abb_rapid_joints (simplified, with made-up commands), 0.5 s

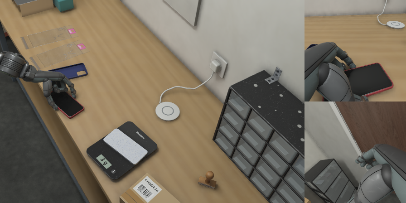R joints -6 66 97 87 -16 46, 618 -577 222, 58 68 -45, 79 -61 9, 114, tips 18 -13 147, 25 124 148, 5 125 149, -15 125 145, -33 123 122. L joints -27 43 124 7 -54 93, 409 506 17, 45 -29 -85, -55 -84 0, 49, tips 18 -10 148, 18 -101 149, 8 -53 75, -11 -49 68, -26 -48 61. Torso joints 862. Camera 861 -404 1123, -7 66 -74, 98 17 7
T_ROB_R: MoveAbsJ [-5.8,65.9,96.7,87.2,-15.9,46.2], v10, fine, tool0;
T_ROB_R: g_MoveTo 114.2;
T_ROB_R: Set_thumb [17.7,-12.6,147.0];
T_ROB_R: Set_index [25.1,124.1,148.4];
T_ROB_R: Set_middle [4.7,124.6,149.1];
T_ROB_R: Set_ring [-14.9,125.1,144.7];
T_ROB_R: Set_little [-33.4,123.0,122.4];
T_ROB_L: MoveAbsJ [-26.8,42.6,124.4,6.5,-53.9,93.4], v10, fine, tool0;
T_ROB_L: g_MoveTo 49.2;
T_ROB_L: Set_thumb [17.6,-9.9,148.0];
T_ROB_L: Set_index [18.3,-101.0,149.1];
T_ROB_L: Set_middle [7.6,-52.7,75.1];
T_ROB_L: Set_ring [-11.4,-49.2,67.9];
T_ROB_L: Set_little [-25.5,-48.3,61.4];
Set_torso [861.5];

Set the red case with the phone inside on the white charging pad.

T_ROB_R: MoveAbsJ [-5.7,65.8,96.6,87.3,-16.0,46.1], v10, fine, tool0;
T_ROB_L: MoveAbsJ [-18.5,47.3,126.3,9.9,-65.6,98.4], v150, fine, tool0;
T_ROB_L: g_MoveTo 34.3;
T_ROB_L: Set_thumb [18.7,-29.6,146.8];
T_ROB_L: Set_index [19.3,-81.5,147.9];
T_ROB_L: Set_middle [7.4,-52.8,74.8];
T_ROB_L: Set_ring [-12.4,-51.2,66.9];
T_ROB_L: Set_little [-25.5,-49.3,60.4];
